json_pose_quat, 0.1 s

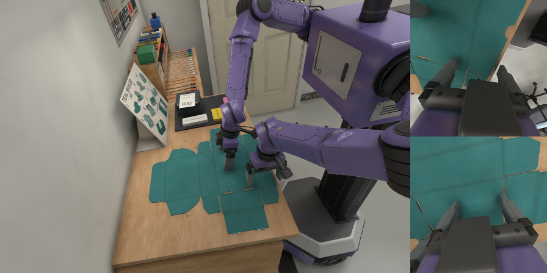R 494 28 17, 21 -1 -98, -3 -100 0, 93. L 386 160 18, 6 0 -100, -100 -4 -6, 94. Base. Camera 552 579 642, 0 -74 -67, -98 13 -15
{"right": {"position": [0.494, 0.028, 0.017], "rotation": [0.002, 0.994, -0.017, 0.107], "gripper": 0.093}, "left": {"position": [0.386, 0.160, 0.018], "rotation": [0.018, -0.722, 0.691, -0.021], "gripper": 0.094}, "base": [0.000, 0.000, 0.000]}

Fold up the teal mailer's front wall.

{"right": {"position": [0.494, 0.028, 0.002], "rotation": [0.009, 0.994, -0.018, 0.103], "gripper": 0.094}, "left": {"position": [0.388, 0.161, 0.018], "rotation": [0.017, -0.722, 0.691, -0.020]}}
